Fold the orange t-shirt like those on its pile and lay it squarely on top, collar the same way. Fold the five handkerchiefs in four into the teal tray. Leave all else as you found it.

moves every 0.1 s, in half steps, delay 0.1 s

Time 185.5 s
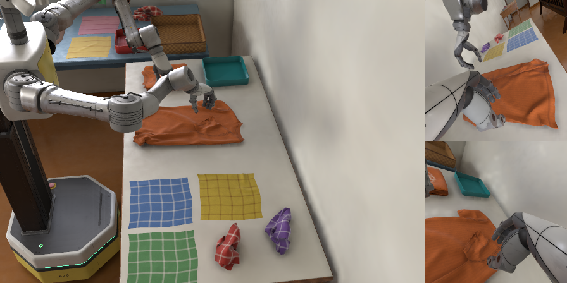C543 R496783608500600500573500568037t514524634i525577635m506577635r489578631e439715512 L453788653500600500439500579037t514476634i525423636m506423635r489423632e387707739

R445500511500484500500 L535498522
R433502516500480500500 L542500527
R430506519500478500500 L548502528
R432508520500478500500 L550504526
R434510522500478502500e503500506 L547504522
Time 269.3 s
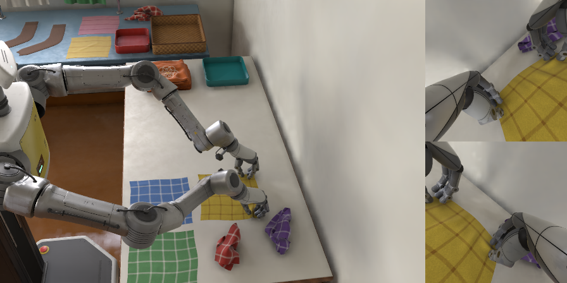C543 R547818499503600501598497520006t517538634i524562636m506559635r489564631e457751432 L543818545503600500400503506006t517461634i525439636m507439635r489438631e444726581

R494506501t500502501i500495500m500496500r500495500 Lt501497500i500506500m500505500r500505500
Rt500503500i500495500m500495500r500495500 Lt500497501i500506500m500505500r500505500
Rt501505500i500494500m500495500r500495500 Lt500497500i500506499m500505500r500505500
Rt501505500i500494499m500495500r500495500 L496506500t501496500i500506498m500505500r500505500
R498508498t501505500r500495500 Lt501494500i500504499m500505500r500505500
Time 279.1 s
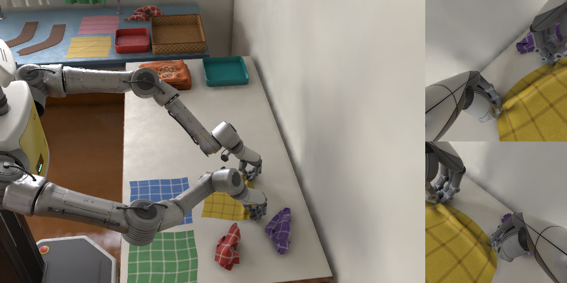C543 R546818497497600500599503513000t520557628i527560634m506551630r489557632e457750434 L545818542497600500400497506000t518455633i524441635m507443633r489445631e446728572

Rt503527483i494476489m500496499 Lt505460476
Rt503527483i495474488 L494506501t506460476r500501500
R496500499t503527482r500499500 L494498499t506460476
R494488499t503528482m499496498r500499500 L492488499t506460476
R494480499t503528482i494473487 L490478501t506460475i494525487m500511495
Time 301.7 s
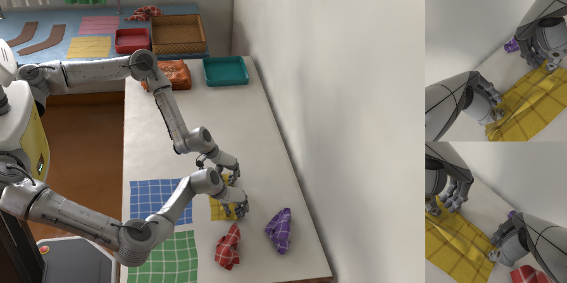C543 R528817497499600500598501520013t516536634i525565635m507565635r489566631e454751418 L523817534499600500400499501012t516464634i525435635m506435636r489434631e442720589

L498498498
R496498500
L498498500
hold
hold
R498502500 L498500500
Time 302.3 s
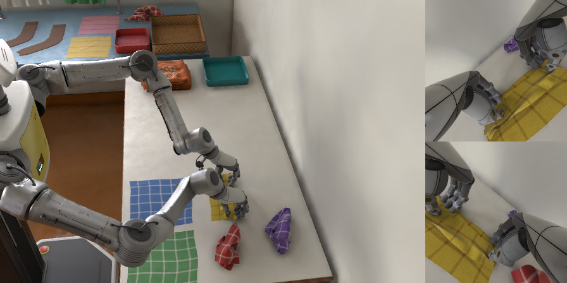C543 R528817497499600500598501521013t516536634i525565635m507565635r489566631e454752418 L523817534500600500400500501012t516464634i525435635m506435636r489434631e442721589

R498504500 L498502500
R498504500 L498502500
R498504500 L496502500m500499500
R498504500
R498506498 L498500500
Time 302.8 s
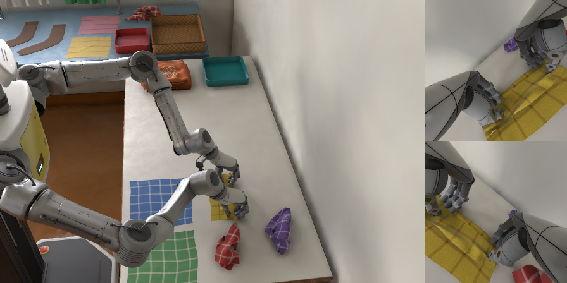C543 R528818497499600500598501521013t516536634i525565635m507565635r489566631e454753419 L523818534500600500400500501012t516463634i525435635m506435635r489434631e442722589

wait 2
Rt500498500i500502500m500502500r500502500 Lt500502500i500499500m500499500r500499500
R496506499t499494500i500505500m500505500r500505500 L496500500t499506500i500495500m500495500r500495500
R494506499t498489499i500508500m500508500r500509500 L494502501t498511500i500492500m500491500r500492500
R492504499t497484500i500511501m500510501r500510500 L492502501t498515500i500488500m500486500r500490500
R490504497t497480500i500515501m500514501r500511500 L492502501t497518499i500484500m500483500r500489500
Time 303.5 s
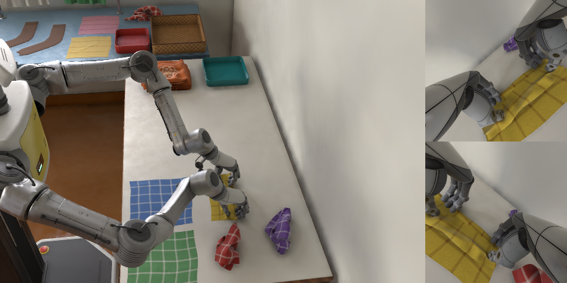C543 R528818497499600500598501521019t516534633i524569635m507569635r489571631e453753419 L523818534500600500400500501019t516467634i524432635m506432635r489430631e442722589

R492504497t497482499i500516500m500514500r500508500 L492502501t497517499i500484500m500483500r500491500
R492506497t498486499i501514499m499512500 L492502499i500487500m500487500
R492506497t498490500i501509500m500505500 L492502501t499508500i501491500
R492504497t500505501i500496500m500498500r500498500 L492502501t501492500i500501500m500499500r500502500
R492506497t502526497i499482498m500491499r500495500 L492502501t502473497i499513499m500508500
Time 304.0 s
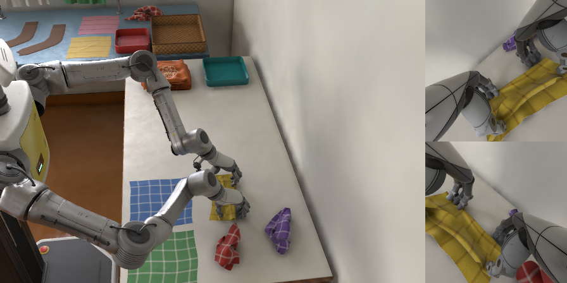C543 R526818497499600500598501521056t513514632i525587635m506586635r489582631e453753417 L521818534500600500400500501059t512488633i525414635m506411634r489418632e441722591

R490506497t504542489i498473495m500486497 L492502501t504458490i498523496m500514498
R490506497t504543486i498476494m500487497 L490504501t505455483i498526494m500516497
R494502497t501524491i499485496m500490498r500496500 L492502501t502474490i499517496m500512498r500503500
Rt498503500i500493499m500493500r500493500 Lt498495500i500506499m500507500r500506500
Rt497496503i500496500m500497501r500491500 L496498500t497504504i500504500m500502501r500508500
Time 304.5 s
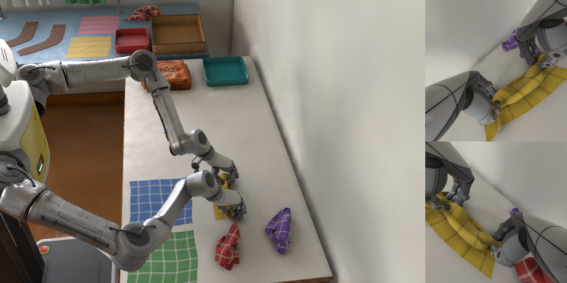C543 R524819497499600500598501521001t519551626i524565632m506570632r489575631e452754416 L519818534500600500400500501000t520446625i523434632m506428632r489422631e441722592

R496500499t497490505i500499501m500499502r500492500 Lt497510506i500502501m500500502r500508500
Rt497490505i500500501r500494500 Lt497512506i501501501r500506500
Rt497491504r500496500 Lt497510504i501499501r500505500
Ri501501501r500497500 Lt498505502m500500501r500504500
Rt498494502m500500501r500498500 Lt499504501i500498501
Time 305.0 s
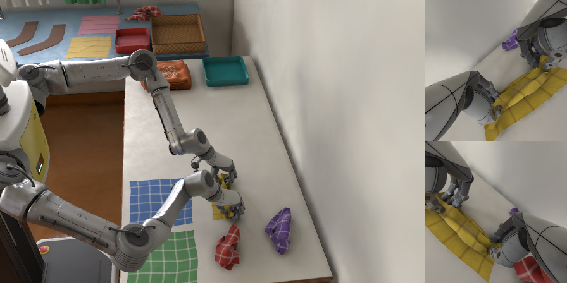C543 R524819497499600500598501521008t517542631i524564634m506568634r489565631e452754416 L519818534500600500400500501010t517458632i524435634m506429634r489432632e441722592

Rt498493502i500501501 Lt499504501
Ri500501501r500499500 Lt499504501i500498501
Rr500499500 Lt499504501m500499501
Rt499494502 Li501497501
Lt499503501
L498502500
R498502498r500499500 L498500500
R498498498 L498498500
R498496500 L498494500
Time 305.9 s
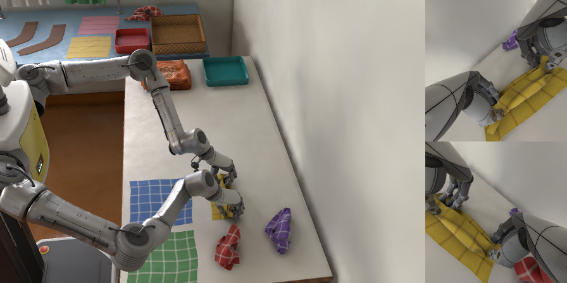C543 R524818497499600500598501521012t517538632i525565635m506568635r489562631e452754416 L519818534500600500400500501017t516464634i525433635m506429635r489434632e441722592

R498494500t499496501 L498492500
R496492500 L498492500
R498488500 L496488500t499504500i500498500m500501500r500495500
R498478500 L496478499t499508500i500495500m500498500r500491500
R498472500t500498500i500504500m500501500r500508500 L498472498t498510500i500492500m500494500r500489500
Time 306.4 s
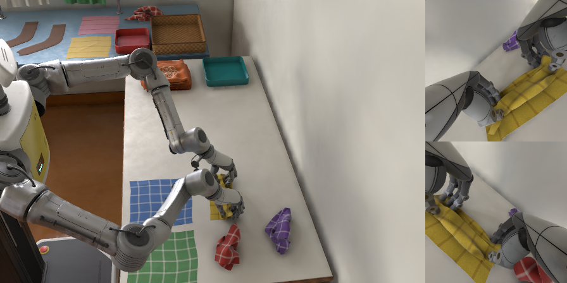C543 R524817497499600500598501521017t516534634i525565635m506568635r489562631e453753415 L519816534500600500400500501019t516465634i525431635m506429635r489434632e441720592

R498470500t499495500i500507500m500505500r500510500 L498470500t498511500i500490500m500491500r500489500
R498472500t499492500i500510500m500508500r500514500 L498472502t499508500i500492500m500492500r500492500
R498472500t498490500i500511500m500511500r500512500 L498472502t499505500
R498476500t499491500i500509500m500509500r500510500 L498476500e501480494
R498486498
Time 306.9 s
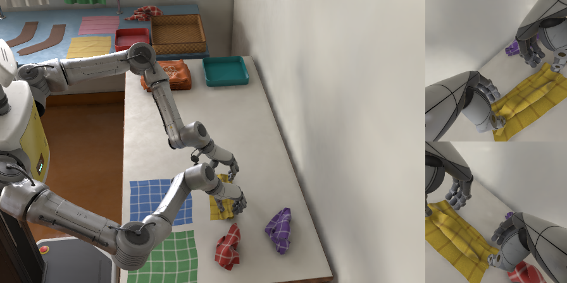C543 R524809497499600500598501521037t514524634i525577635m506578635r489578631e454749414 L519808534500600500400500501044t514479634i525419635m507419635r489419632e440714593

hold
R498498500 L498498500
hold
hold
R502498502500502500500t500502500m500499500r500498500 L505498505t500498500i500501500m500501500r500502500
R510500503500504500500t501505500i500496500m500496500r500495500 L513498510500502500500t501495500i500504500m500505500r500505500
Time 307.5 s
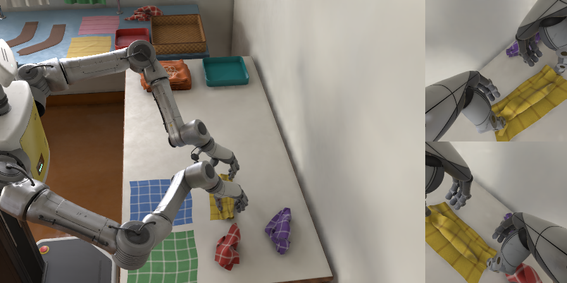C543 R524808497499600500598501521045t514520634i525581635m506581635r489582632e454748414 L519808534500600500400500501045t514480634i525419635m507419635r489418632e440713593

R517500506500506498500t501508500i500493500m500492500r500491500 L518500516500504500500t501492500i500508500m500508500r500509500
R519500506500508498500t502510500i500490500m500490500r500490500 L521500520500506500500t502490500i500510500m500510500r500506500
R515500506500508500500t501506500r500496500 L521500520500506500500t500496500i499502500m500501500r500504500
R513502504500506500500t501510498i500495499m500498499r500497500 L518500516500506500500t501482495i499509497m500505498r500504500
R508502503500506498500t500498500i500501500m500500501r500498500 L514502512t500501500i500502500m500502500
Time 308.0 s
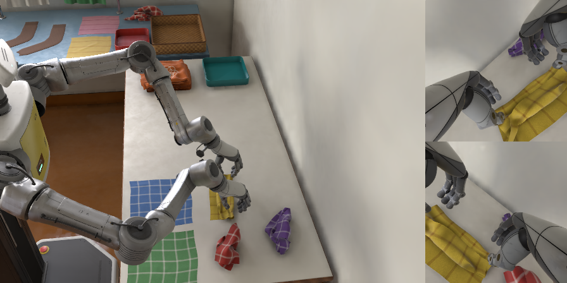C543 R528809498499600500599501515025t515530634i525571635m506571635r489571632e455749419 L524808539499600500400499505026t515470634i525428635m507428635r489427632e440714593

R502504502500506498500t500500501i500498501m500497501r500496500 L509504511500504498500t500500501m500504500
R500510500t500499502i500498501 L505506507500504498500t499506502i500496502m500499501
R498516498t500503501i500496501 L501510506500504500500t501483495i499508497m500504498
R496520499t502517495i499491497m500494498 L498516502t500501500i500501500m500501500
R494520499t500501500i500499500m500499500 L498522502t500493498i500504499m500503499
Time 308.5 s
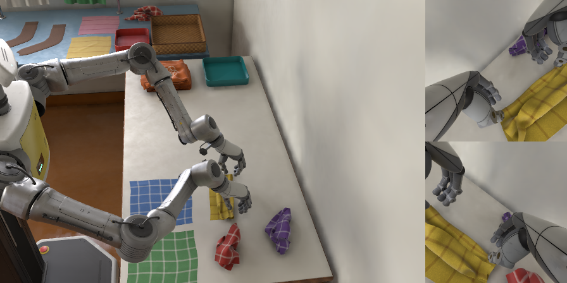C543 R530812498499600500599501511019t516533635i525568636m506568636r489568632e455751421 L527810541499600500400499509018t516465633i524431635m507430635r489430632e441716593

R494518501m500501500 L496522502t500488496i499507498m500504499
R492516501 L496522500t499503501i500498501m500499501
R492514501 L494518499t498510503
R494510501t500499500 L496512499
hold
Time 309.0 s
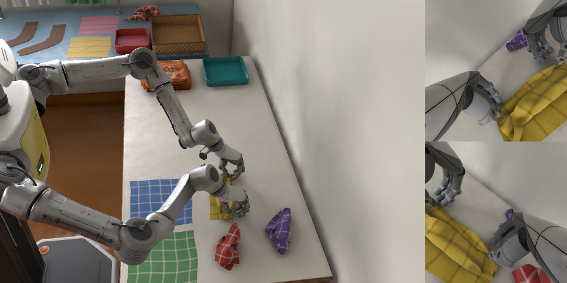C543 R529817498500600500599500511017t516534635i525567636m506568635r489568632e454754421 L527816541499600500400499509013t517461633i524433635m507432635r489430632e441721593

R496500499
L496498500
hold
hold
R498500500 L498500498
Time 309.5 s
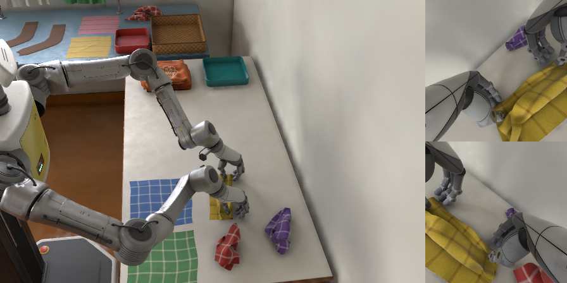C543 R528818498500600500599500511018t516534634i525567636m506568635r489568632e453755421 L527817541499600500400499509021t516468634i524431635m507431635r489430632e441722593

R498502500
R498502500 L498502500
R498502500
hold
hold
hold
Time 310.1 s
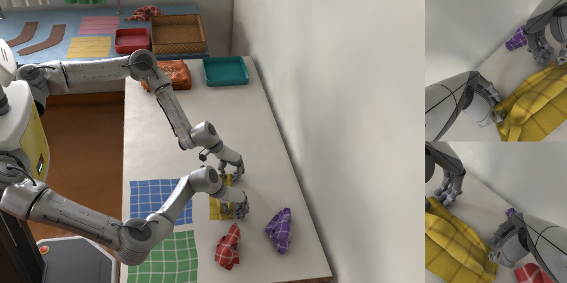C543 R529818498500600500599500511018t516534634i525567636m506568635r489568632e453755421 L527818541499600500400499509021t516468634i524431635m507431635r489430632e441722593

Rt500503500i500497500m500498500r500497500 Lt500497500i500502500m500502500r500503500
Rt501505500i500494500m500495500r500494500 Lt501494500i500505500m500505500r500506500
Rm500495500 Lm500505500
Rt501506500i500494500m500495500r500494500 Lt501495500i500505500m500505500r500506500
Rt501505500i500494500m500495500r500494500 L498500500t501495500i500505500m500505500r500506500
Rt501505500i500494500m500495500r500494500 L498502498i500505500m500505500r500506500
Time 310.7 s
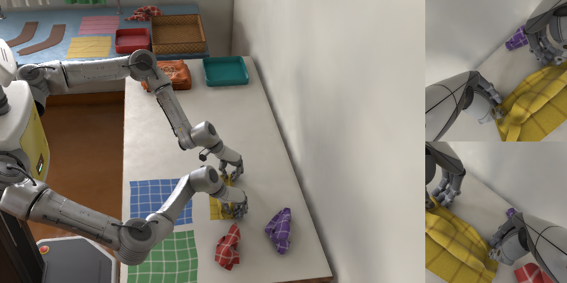C543 R528818498499600500599501511005t517539635i525559636m506561636r489559632e453755422 L527818541499600500400499509007t517461635i525438636m507437636r489438632e441723593

Rt501506500i500493499m500495500r500494500 L498504498t501495500i500506500m500506500r500506500
Rt501505500i500493499m500494500r500494500 Lt501495500i500506500m500506500r500506500
Rt501506500m500494500 L496504500t501494500i500506500m500506500r500506500
Rt501507499m500494499 Lt501493500i500507499m500506500r500505499
Rt502515495i498493497m500495497 Lt501492499m500506499
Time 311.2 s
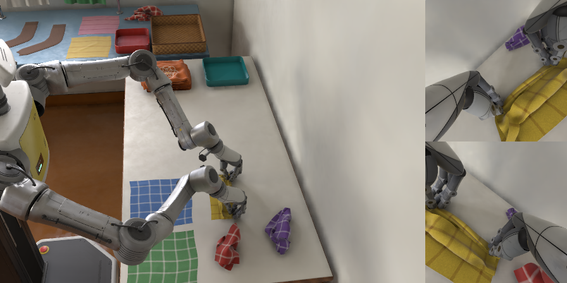C543 R528818498500600500599500511000t517543636i525553635m507555637r489552632e453755422 L527818541499600500400499509000t517458636i525444636m507444636r489447632e441723592

R498506498t504533485i495483492m499490494 L498504500t502485495i498508497m499506497
R498504498t507547473i492475487m498485491 Lt504466485i495516493m499511494
Rt507549470i492474485m498484491 Lt507451472i493525487m498516491
Rt507548471 L496502502t507451470i492524486m498516491
Rt507547471 Lt507454471i491522487
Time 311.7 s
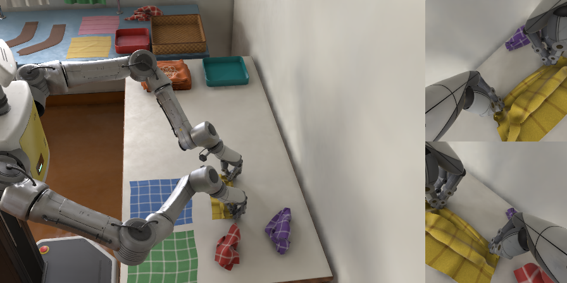C543 R529818498500600500599500511000t518546635i525552635m507554636r489551632e453755421 L527818541499600500400499509000t518452635i526450634m508446636r489449631e441723592

Rt507546471 L496504500t507455471i491524486
Rt507546471 Lt506456472
Rt507545471i491473485 Lt506457472
Rt506542473m499492495 Lt506457472
Rt506541473m500498499 Lt506457472
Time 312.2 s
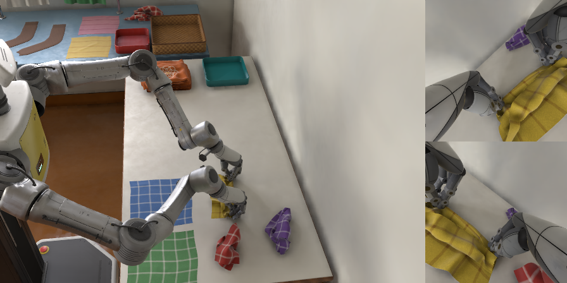C543 R528818498500600500599500511000t519551633i527555636m505541629r489551632e453755421 L527818541499600500400499509000t518450634i527447636m508446636r489449631e441723593

Rt506541473 Lt506457472
Rt506541473 Lt506457472
R498504500t506541473 Lt506457472
Rt506541473 Lt506457472
Rt506541473 Lt506457472
Rt506541473 Lt506457472
Rt506541473 Lt506457472
Rt506541473 Lt506457472
R498500500t506541473 L496502499t506457472
R496492500t506541473 L496492499t506457472
R496482499t506541473 L496484500t506457472
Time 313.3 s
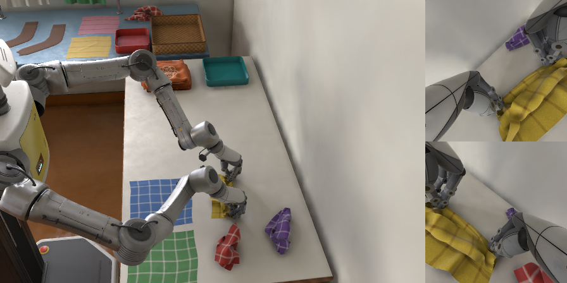C543 R528818498500600500599500511000t519551633i527555636m505541629r489551632e453755421 L527818541499600500400499509000t518450634i527447636m508446636r489449631e441723593

R496476499t506541473 L494476501t506457472
R496474500t506541473 L492476499t506458473
R494474501t506541473 L494474501t506458473
R496476499t506541473 L496478500t506459473
Rt506541473 L498486498t506459473
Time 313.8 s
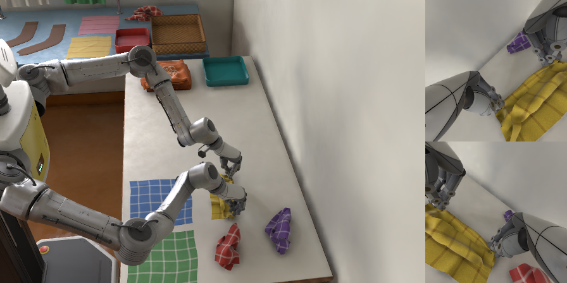C543 R528813498500600500599500511000t519552633i527555636m505541629r489551632e454753420 L526812541499600500400499509000t519448633i527446636m507451634r489449631e440718594

R498494500t506541473 Lt499506501i497500499m499494501r500496500
Rt499494501i498499499m501514506r500504500
hold
Rm501512506 L496498500t501485494i496512496m500501500
Rt503516493i496488495m500502501 Lt505477489i496517493m500504498
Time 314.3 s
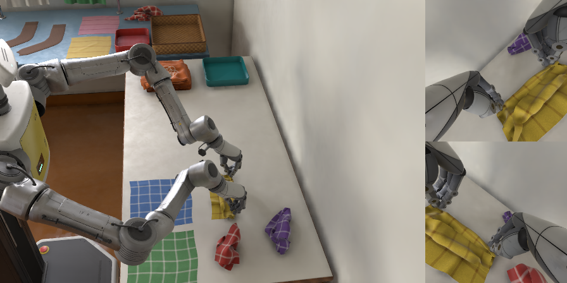C543 R528811498500600500599500511000t518549634i526557636m506548632r489554632e454752420 L526811541499600500400499509000t518452634i526443636m506448634r489445631e440717594

Rt505524489i496483493m500499500 Lt503486493i498512495m500502499
Rt503517492i497487495m500501501 Lt500500499i499505498m500497501
Rt501506497i497492497m500504502 Lt500501500i498503499
Rt500497500i496498499m500505503 Lt500501500
Rt499496500i498498499m500506503 Li499503499
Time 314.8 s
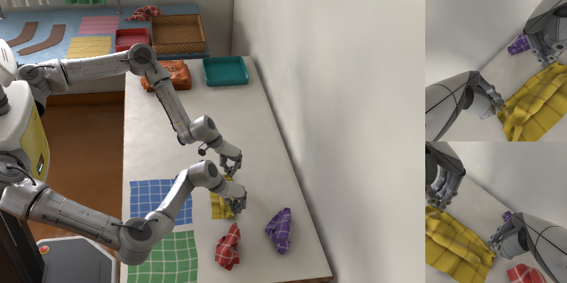C543 R528811498500600500599500511000t519551632i528557636m506549632r489555632e454752420 L526811541499600500400499509000t518451633i527443636m506448634r489445631e440717594

Rt500498500m500505503 Lt500500499
R498496496500498500500t499496500i500499500m500508503r500502500 L492494501502496500500t500503500i500500499m500495502r500498501
R497492490500494500500t498488501i501507501m500513503r500509500 L486490502502490500500t498510500i500494500m500489502r500492501
R496488484500492500500t497480501i500515501m500517503r500512500 L480486500500482498500t497517501i500487500m500484502r500490500
R496486480500488500500t497482501i500517501m500517501r500514500 L474484501500476498500t497515501m500486501r500491499
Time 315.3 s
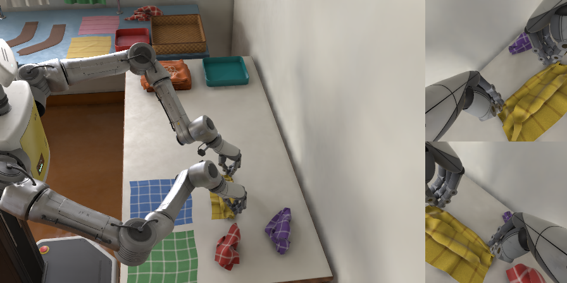C543 R528811497500600500599500513000t518546632i527559636m506555634r489558632e454752418 L525810541499600501400499506000t518454633i526442636m506444635r489442632e440717595

R498484480500486500500i499510499 L474488503500474500500i499492500r500492500
R498486482500486500500t499496500i499503499 L474496501500474500500m500497500
R496488482500488500500i499499499 L474500501500474500500i499500500
R494488485500488500500t500501501m501500500 L476500501502474500500t500500501
R490490485500486500500 L476502501502474502500e508500481
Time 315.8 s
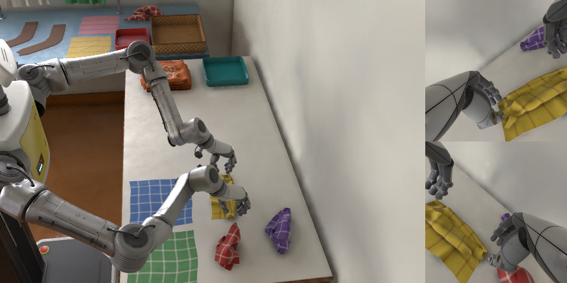C543 R527807492500600500597500526029t515528633i526573636m506572635r489572632e453748410 L518808542501600500402501479023t515469634i525430636m506431636r489430632e439717597

R487492490500486500500 L474504501500474502500t500499500
R487494490500488500500t500501500i499499499 L478508501500480500500t500498500i500501500
R487492496500492500500 L482514502500488500500
R490496497500496500500 L486516502
hold
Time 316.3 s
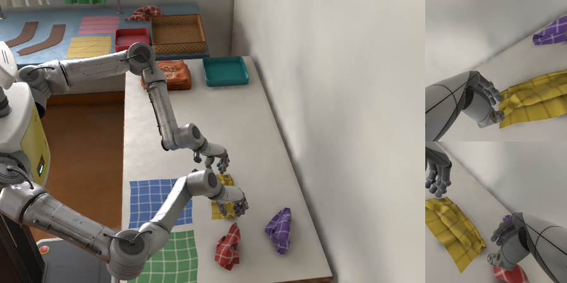C543 R525806489500600499593500536026t515529634i525572635m507572635r489572632e452747406 L513810542500600500407500462021t515468634i525431636m506431636r489430632e439718596

hold
hold
L498504500500498500500
L498510500
L498514500
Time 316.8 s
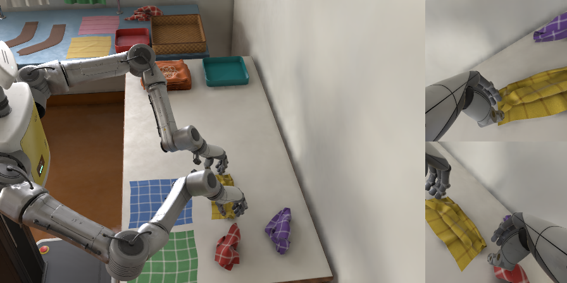C543 R524806489500600500593500536026t515529634i525572635m507572635r489572632e451747405 L512812542500600500408500461021t516467634i525431636m506431636r489430632e440719595

L500512500
L500512500
R498498500 L498512500
hold
hold
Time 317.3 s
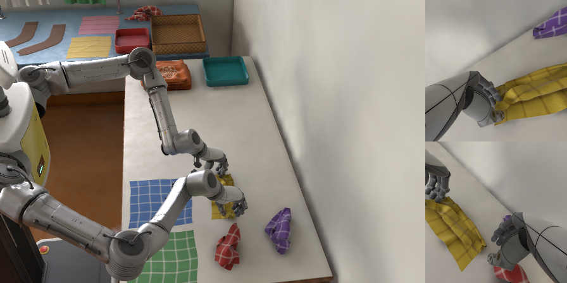C543 R524806489500600500593500536026t515529634i525572635m507572635r489572632e451747405 L513816542500600500408500461021t516467634i525431636m506431636r489430632e440722595

L498498500
hold
Lt500498500i500504500m500502500r500502500
Lt501495500i500507500m500506500r500506500
Lt501495500i500507500
Lt501495500i499508499m500506500r500506500
Lt501495500i499508499m500506500r500506500
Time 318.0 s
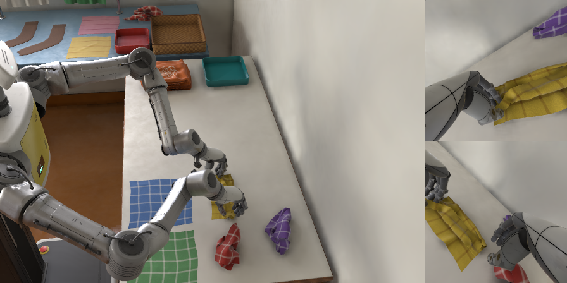C543 R524806489500600500593500536026t515529634i525572635m507572635r489572632e451747405 L513816542500600500408500461008t516462635i525439636m506437636r489436632e440722595

Lt501495500i500507500m500506500r500506500
Lt501495500i500505500m500506500r500506500
Lt501495500i500506499m500506500r500506500
Lt501495500m500506500r500506500
Lt501494500m500505500r500505499
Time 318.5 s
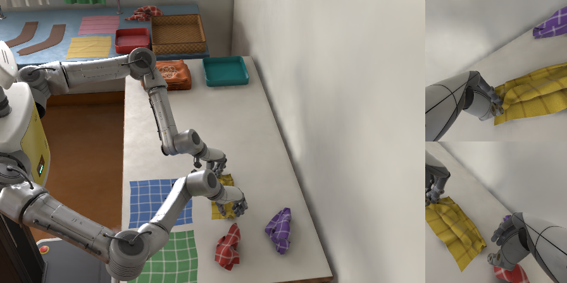C543 R524806489500600500593500536026t515529634i525572635m507572635r489572632e451747405 L513816542500600500408500461000t517458635i526445636m506445636r489445632e440722595

Lt501493499i499503499m500501499
Lt503479492i496512495m500506496
Lt505462481i493522490m499512493
Lt507452470i491529484m499516491
Lt507453470m498514492
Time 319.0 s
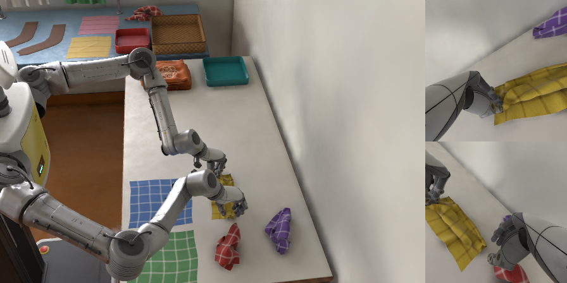C543 R524806489500600500593500536026t515529634i525572635m507572635r489572632e451747405 L513816542500600500408500461000t518454635i526446636m507450634r489449631e440722595

Lt507453471
Lt507454472
Lt507454471
Lt507454471
Lt507454471
Lt507454471
Lt507454471
Lt507454471
Lt507454471
Lt507454471
Lt507454471
Lt507454471
Lt507454471
L496490500500502500500t507454471
L494480503500506500500t507454471
L490472503500510500500t507454471e495478511
L488468503500514500500t507454471e494472513
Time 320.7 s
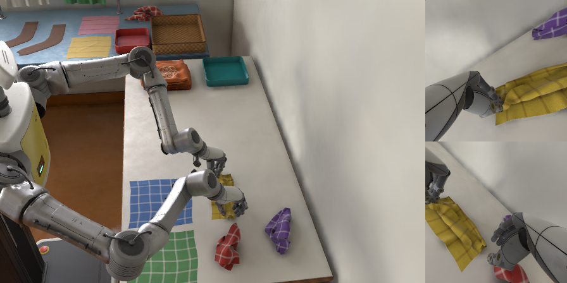C543 R524806489500600500593500536026t515529634i525572635m507572635r489572632e451747405 L512814542500600500407500463000t518453635i526446636m506451634r489449631e439721596

L489464505500516500500t507454471
L487466506500520500500t507455471
L485466508500522500500t507455471
L485466508500522500500t507455472
L487472506500520500500t507455472
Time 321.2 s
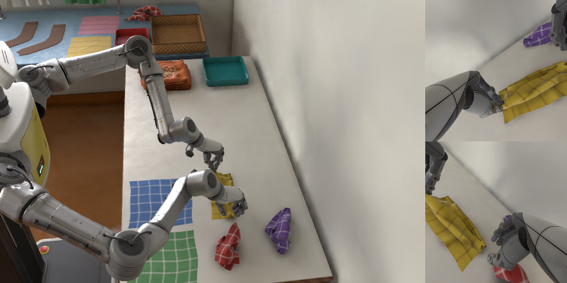C543 R524806489500600500593500536026t515529634i525572635m507572635r489572632e451747405 L510806544500600501402500479000t518453634i527445636m506451634r489449631e436713602

L488480503500514500500t507455472
L492488503498508500500t507455472
Lt507455472
Lt507455472
Lt506455472
